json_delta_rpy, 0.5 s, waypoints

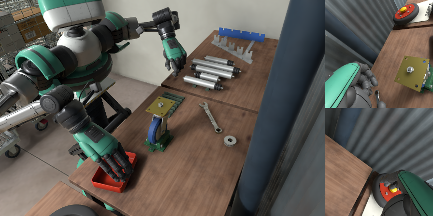R 508 -360 257, -1 0 -100, 100 0 -1, 96, tips 15 -12 123, 21 106 124, 4 106 125, -13 107 122, -28 104 102. L 448 90 271, 0 1 -100, -81 59 0, 20, tips 17 -22 107, 17 -70 108, 6 -44 74, -10 -40 66, -21 -39 59. Base. Camera 852 -610 772, -42 64 -64, 86 51 -6

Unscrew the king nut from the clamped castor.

{"right": {"position": {"x": -5.0, "y": -15.8, "z": -5.3}, "rotation": {"roll": 0.0, "pitch": 0.1, "yaw": 0.0}, "thumb": {"thumb_x": 0.0, "thumb_y": 0.1, "thumb_z": 0.0}}, "left": {"position": {"x": -0.7, "y": -48.5, "z": -18.6}, "rotation": {"roll": -0.5, "pitch": 0.3, "yaw": -26.8}, "grip": 0.18, "thumb": {"thumb_x": 0.0, "thumb_y": -1.9, "thumb_z": -0.4}, "index": {"index_x": -0.8, "index_y": 0.4, "index_z": -0.3}, "middle": {"middle_x": 1.0, "middle_y": 0.0, "middle_z": 0.0}, "ring": {"ring_x": -1.0, "ring_y": 0.0, "ring_z": 0.0}, "little": {"little_x": 0.0, "little_y": -1.0, "little_z": 0.0}}, "base": {"forward": -0.1, "left": 0.0, "turn_left": 0.0}}
